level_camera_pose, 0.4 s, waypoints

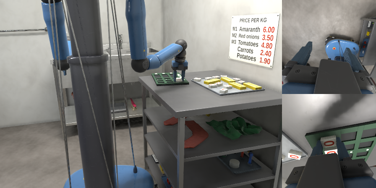R 235 361 1456, -1 98 18, -100 0 -6, 41. L -507 334 1621, 0 100 0, 100 0 -5, 94. Base. Camera 1216, -1 30 95, 100 3 0
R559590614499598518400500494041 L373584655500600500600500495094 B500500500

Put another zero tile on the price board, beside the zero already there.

R559590614499598518400500494056 L373583655
